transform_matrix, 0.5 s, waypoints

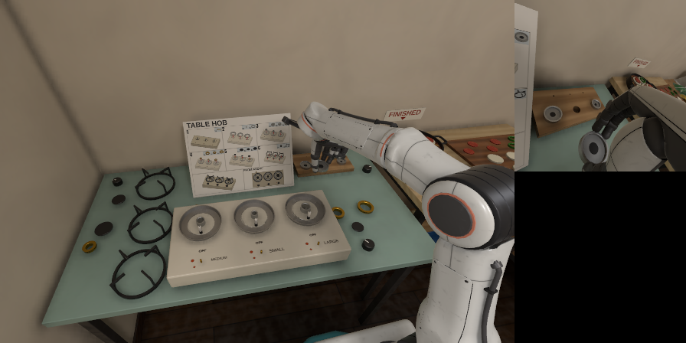R 686 -20 153, 3 -2 -100, 57 -82 3, 52, tips 21 29 177, 34 102 178, 9 102 178, -14 61 79, -31 59 72. Base. Camera 24 366 762, 73 -15 -67, -20 -98 0
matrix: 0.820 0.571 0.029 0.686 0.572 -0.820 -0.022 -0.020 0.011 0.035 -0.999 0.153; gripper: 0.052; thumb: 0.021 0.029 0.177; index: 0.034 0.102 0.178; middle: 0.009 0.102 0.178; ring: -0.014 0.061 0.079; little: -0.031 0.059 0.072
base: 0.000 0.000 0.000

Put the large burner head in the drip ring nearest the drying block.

matrix: 0.968 0.250 0.003 0.565 0.250 -0.968 -0.024 0.061 -0.003 0.024 -1.000 0.155; gripper: 0.037; thumb: 0.022 0.042 0.175; index: 0.033 0.096 0.177; middle: 0.009 0.096 0.177; little: -0.030 0.058 0.073
